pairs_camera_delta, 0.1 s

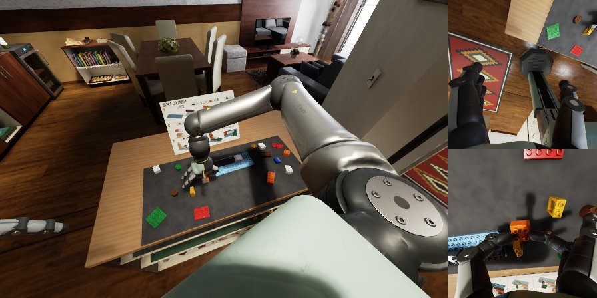R -92 137 703, -1 67 74, -96 21 -20, 25, tips 0 -24 129, 23 98 133, 0 19 131, -23 97 134. L -371 175 247, 0 67 74, 84 -40 36, 126, tips 0 76 145, 23 -74 147, 0 -74 147, -23 -74 147. Base. Head -33 48. Camera 686, 0 -67 -74

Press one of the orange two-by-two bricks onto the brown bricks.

R: position x=+11 y=-39 z=+0 rotation rx=+0.0 ry=-0.4 rz=-0.6 grip=-15 thumb thumb_x=+0 thumb_y=+6 thumb_z=-2 index index_x=+0 index_y=-3 index_z=+2 middle middle_x=+0 middle_y=-10 middle_z=-4 ring ring_x=+0 ring_y=+1 ring_z=-1 | L: position x=+0 y=+0 z=+0 rotation rx=+0.0 ry=+0.0 rz=+0.0 | base forward=+0 left=+0 turn_left=+0.0 | head pan=+0.1 tilt=+0.0
